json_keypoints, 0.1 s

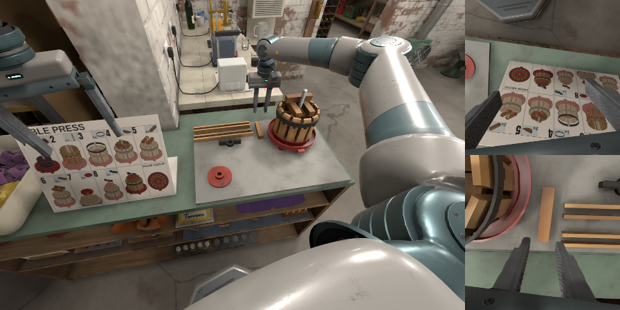R 692 -457 120, -1 0 -100, 39 92 0, 38. L 520 143 335, 0 0 -100, 0 100 0, 128. Base. Camera 126 -35 609, 58 -28 -76, -44 -90 0
{"right": {"points": [692.9, -456.6, 239.8, 680.5, -483.4, 120.0, 703.2, -430.1, 119.7]}, "left": {"points": [520.2, 142.9, 454.5, 520.0, 217.0, 334.6, 520.0, 69.0, 334.4]}, "base": [0.0, 0.0, 0.000]}

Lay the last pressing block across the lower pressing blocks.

{"right": {"points": [693.1, -455.0, 196.5, 683.3, -481.8, 76.4, 703.6, -427.7, 76.6]}, "left": {"points": [520.2, 142.9, 454.3, 519.9, 217.1, 334.4, 519.9, 69.1, 334.2]}, "base": [-0.1, -0.1, 0.000]}
